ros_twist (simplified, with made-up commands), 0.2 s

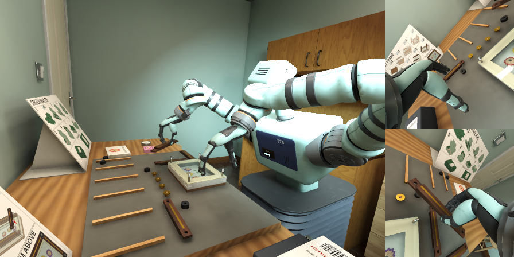R 558 -170 936, 0 -1 -100, 71 -71 1, 15, tips 13 25 104, 17 52 105, 4 52 106. L 516 131 944, 0 0 -100, -100 0 0, 81, tips 12 10 103, 18 -89 104, 4 -90 106. Base. Camera 783 514 1131, -43 -88 -19, -90 43 5

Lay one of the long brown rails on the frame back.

right_twist: {linear: {x: 0.003, y: 0.174, z: 0.006}, angular: {x: 0.00, y: 0.00, z: 1.20}}
right_gripper: {position: 0.000}
right_thumb: {thumb_x: 0.000, thumb_y: 0.000, thumb_z: 0.000}
right_index: {index_x: 0.000, index_y: 0.000, index_z: 0.000}
right_middle: {middle_x: 0.000, middle_y: 0.000, middle_z: 0.000}
left_twist: {linear: {x: 0.000, y: 0.000, z: 0.000}, angular: {x: 0.00, y: 0.00, z: 0.00}}
left_gripper: {position: 0.081}
left_thumb: {thumb_x: 0.000, thumb_y: 0.000, thumb_z: 0.000}
left_index: {index_x: 0.000, index_y: 0.000, index_z: 0.000}
left_middle: {middle_x: 0.000, middle_y: 0.000, middle_z: 0.000}
cmd_vel: {linear: {x: 0.000, y: 0.000}, angular: {z: 0.00}}
